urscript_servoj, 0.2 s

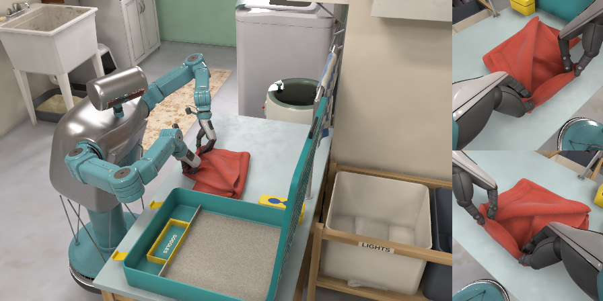R joints 126 30 -90 120 92 -70 93, 456 2 827, -45 29 -84, 89 17 -42, 0, tips 14 38 125, 22 50 126, 2 49 125. L joints 143 56 -110 129 104 -62 70, 456 136 828, -46 -29 -84, -89 18 42, 0, tips 16 -47 122, 22 -56 126, 4 -55 124. Torso joints 71. Base. Camera 1093 -1264 1893, -28 77 -57, 95 32 -4
servoj([2.1913, 0.5186, -1.5774, 2.1002, 1.6033, -1.2231, 1.6187]) # right
rq_move(255) # right
set_thumb([0.014, 0.038, 0.125]) # right
set_index([0.022, 0.050, 0.126]) # right
set_middle([0.002, 0.049, 0.125]) # right
servoj([2.4924, 0.9727, -1.9238, 2.2459, 1.8097, -1.0786, 1.2179]) # left
rq_move(255) # left
set_thumb([0.016, -0.047, 0.122]) # left
set_index([0.022, -0.056, 0.126]) # left
set_middle([0.004, -0.055, 0.124]) # left
set_torso([0.071])
set_base([0.000, 0.000, 0.0000])

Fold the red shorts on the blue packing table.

servoj([2.1916, 0.5221, -1.5770, 2.1046, 1.6035, -1.2237, 1.6196]) # right
rq_move(205) # right
set_thumb([0.015, 0.022, 0.125]) # right
set_index([0.022, 0.070, 0.127]) # right
set_middle([0.003, 0.069, 0.126]) # right
servoj([2.4924, 0.9717, -1.9250, 2.2503, 1.7989, -1.0782, 1.2227]) # left
rq_move(186) # left
set_thumb([0.015, -0.022, 0.125]) # left
set_index([0.021, -0.071, 0.126]) # left
set_middle([0.004, -0.070, 0.125]) # left
